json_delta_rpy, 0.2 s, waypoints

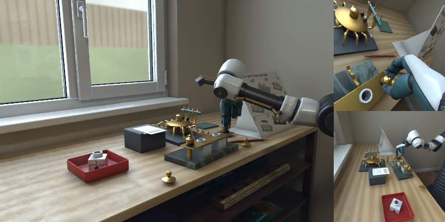R 508 -441 88, 1 1 -100, 10 -99 -1, 18, tips 15 29 124, 24 63 125, 5 62 124, -10 41 57, -22 41 51. Base. Camera 383 517 317, 34 -92 -18, -94 -34 -2

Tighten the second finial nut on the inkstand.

{"arm": {"position": {"x": 1.8, "y": 0.1, "z": 1.2}, "rotation": {"roll": -0.6, "pitch": 0.4, "yaw": -24.0}, "grip": 0.20, "thumb": {"thumb_x": 0.0, "thumb_y": -1.0, "thumb_z": 0.0}, "index": {"index_x": 0.0, "index_y": 2.0, "index_z": 0.0}, "middle": {"middle_x": 0.0, "middle_y": 2.0, "middle_z": 0.0}, "ring": {"ring_x": -0.5, "ring_y": -0.4, "ring_z": 0.2}, "little": {"little_x": 0.4, "little_y": 0.0, "little_z": -0.1}}, "base": {"forward": -0.1, "left": -0.1, "turn_left": 0.0}}
